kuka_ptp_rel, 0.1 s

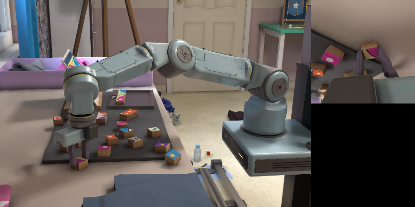R joints -20 68 30 37 -57 95 -126, 688 335 27, 0 0 -100, 71 70 0, 31. Torso joints 375. Camera 625 1346 482, -12 -95 -30, -99 12 1

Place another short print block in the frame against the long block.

PTP_REL {A1 -0.18, A2 -0.37, A3 -0.22, A4 -0.57, A5 -0.09, A6 1.04, A7 -0.67}
GRIP(26.5)
